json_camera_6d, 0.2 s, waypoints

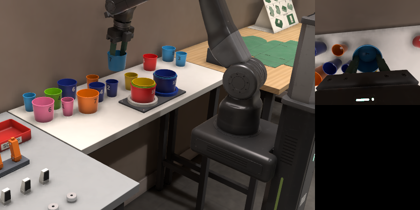R -164 -203 1704, -18 84 50, 62 -30 73, 50. Base. Camera 1478, 6 -90 -42
{"arm": {"position": [-0.164, -0.203, 1.704], "rotation": [-0.765, -0.443, 0.466, 0.617, -0.300, 0.727], "gripper": 0.050}, "base": [0.000, 0.000, 0.000]}

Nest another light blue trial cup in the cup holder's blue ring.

{"arm": {"position": [-0.120, -0.218, 1.684], "rotation": [-0.765, -0.442, 0.468, 0.618, -0.300, 0.727], "gripper": 0.053}, "base": [0.000, 0.000, -0.001]}
